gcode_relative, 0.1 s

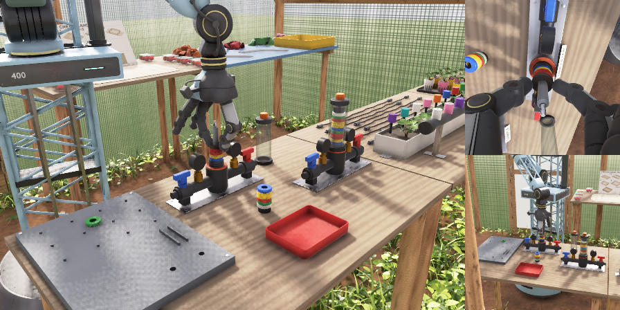R 587 356 122, 0 0 -100, -94 -34 0, 29, tips 0 -27 175, 30 118 162, 0 25 178, -30 118 162. Camera 1447 -19 459, -83 41 -37, 45 89 -2

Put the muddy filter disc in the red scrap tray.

G91 G1 X-0.1 Y0.0 Z6.9 A0.0 B0.0 C0.0 S13.4
M100 (index) 0.0 -2.4 2.0
M100 (ring) 0.0 -2.5 2.0
